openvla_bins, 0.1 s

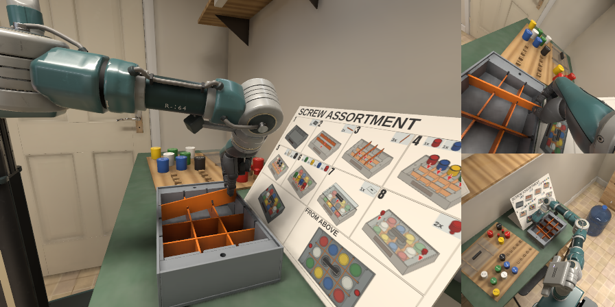R -2 82 506, -4 95 30, -24 -30 92, 0, tips 15 41 123, 17 52 125, 6 45 63, -10 42 56, -22 41 51. Base. Camera 1162, 3 -97 -25

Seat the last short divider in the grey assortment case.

128 128 127 128 128 128 0 129 129 128 128 128 128 128 128 128 128 129 127 128 129 128 128 128 128
